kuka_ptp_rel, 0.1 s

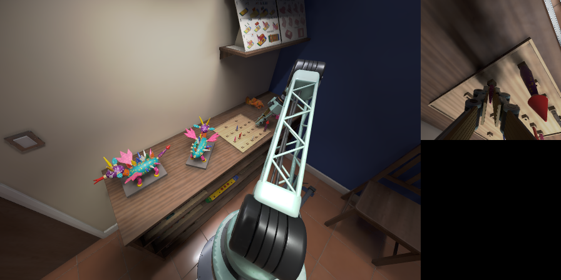R joints 66 71 57 30 68 -128, 567 -816 58, 34 37 -86, -73 68 0, 10. Torso joints 219. Camera 44 158 832, 56 -45 -70, -63 -78 0

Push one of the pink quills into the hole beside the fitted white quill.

PTP_REL {A1 -0.23, A2 -0.96, A3 1.01, A4 -0.62, A5 -0.65, A6 0.17}
GRIP(0.0)
